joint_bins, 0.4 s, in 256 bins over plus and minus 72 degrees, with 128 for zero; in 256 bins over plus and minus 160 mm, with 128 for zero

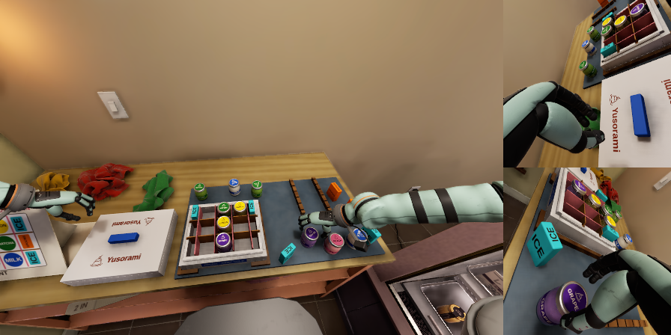R joints 71 86 -106 126 68 -16 11, 338 -242 101, 0 1 -100, 52 86 1, 57, tips 13 5 105, 18 74 105, 4 74 105. L joints 73 101 -96 93 160 -53 -63, 411 455 203, 0 0 -100, -58 81 0, 15, tips 13 -25 104, 18 -53 106, 3 -54 105. Torso joints 330. Base. Camera 100 -8 645, 72 -8 -69, -10 -99 1

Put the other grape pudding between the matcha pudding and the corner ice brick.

122 125 131 125 121 129 131 179 128 128 128 128 128 128 128 128 128 128 128 128 128 128 128 128 48 128 128 128 128 128 128 128 128 128 128 128 128 128
